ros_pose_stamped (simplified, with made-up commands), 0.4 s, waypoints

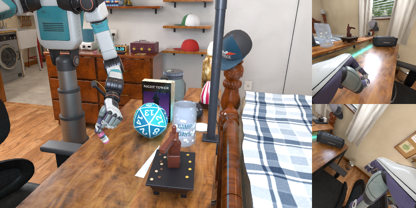R 622 49 470, 0 0 -100, 100 0 0, 93, tips 15 -10 122, 21 103 119, 4 105 123, -13 105 119, -28 101 98. L 432 393 85, 58 -34 -74, -61 -78 -12, 0, tips 14 -37 122, 16 -59 122, 7 -33 73, -8 -29 66, -17 -31 59. Camera 1240 827 515, -91 -24 -34, -25 97 0
right_pose: {position: {x: 0.6225, y: 0.0489, z: 0.4704}, orientation: {x: -0.707, y: -0.707, z: 0.001, w: 0.000}}
right_gripper: {position: 0.0931}
right_thumb: {thumb_x: 0.0148, thumb_y: -0.0097, thumb_z: 0.1220}
right_index: {index_x: 0.0213, index_y: 0.1034, index_z: 0.1191}
right_middle: {middle_x: 0.0039, middle_y: 0.1051, middle_z: 0.1229}
right_ring: {ring_x: -0.0126, ring_y: 0.1054, ring_z: 0.1195}
right_little: {little_x: -0.0284, little_y: 0.1015, little_z: 0.0984}
left_pose: {position: {x: 0.4318, y: 0.3931, z: 0.0850}, orientation: {x: 0.873, y: -0.326, z: 0.357, w: 0.062}}
left_gripper: {position: 0.0000}
left_thumb: {thumb_x: 0.0139, thumb_y: -0.0369, thumb_z: 0.1222}
left_index: {index_x: 0.0162, index_y: -0.0592, index_z: 0.1217}
left_middle: {middle_x: 0.0067, middle_y: -0.0332, middle_z: 0.0732}
left_ring: {ring_x: -0.0077, ring_y: -0.0294, ring_z: 0.0663}
left_little: {little_x: -0.0169, little_y: -0.0311, little_z: 0.0586}

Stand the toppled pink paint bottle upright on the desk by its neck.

right_pose: {position: {x: 0.6226, y: 0.0491, z: 0.4702}, orientation: {x: -0.707, y: -0.707, z: 0.000, w: 0.000}}
left_pose: {position: {x: 0.4110, y: 0.3992, z: 0.0854}, orientation: {x: 0.876, y: -0.201, z: 0.432, w: 0.071}}
left_thumb: {thumb_x: 0.0157, thumb_y: -0.0455, thumb_z: 0.1194}
left_index: {index_x: 0.0168, index_y: -0.0534, index_z: 0.1208}
left_middle: {middle_x: 0.0067, middle_y: -0.0331, middle_z: 0.0728}
left_ring: {ring_x: -0.0079, ring_y: -0.0295, ring_z: 0.0648}
left_little: {little_x: -0.0163, little_y: -0.0311, little_z: 0.0594}
